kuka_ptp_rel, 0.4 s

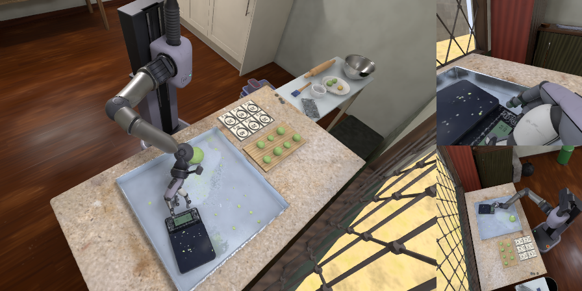R joints 133 80 39 90 41 73 -35, 515 -565 82, 65 -24 -72, -35 -94 0, 29, tips 14 15 103, 13 75 107, 6 37 62, -8 34 56. Torso joints 597. Base. Camera 701 -772 863, -24 54 -81, 85 52 10

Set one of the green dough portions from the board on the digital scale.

GRIP(59.2)
SET_thumb({thumb_x -0.1, thumb_y -6.7, thumb_z -0.9})
SET_index({index_x 0.0, index_y 1.8, index_z -0.9})
